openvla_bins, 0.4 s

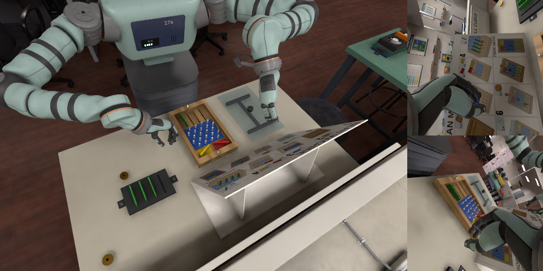R -119 20 658, 7 70 71, 87 -39 30, 13, tips 13 27 105, 18 52 105, 4 52 105. L 187 -59 566, 43 55 71, 14 -82 55, 14, tips 12 -26 105, 18 -52 105, 4 -52 105. Base. Camera 653, 4 -56 -83

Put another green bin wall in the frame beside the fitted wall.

105 192 96 128 128 130 39 128 128 128 128 128 128 128 128 128 128 128 128 128 128 128 42 128 128 128 128 128 128 128 128 128 128 128 128
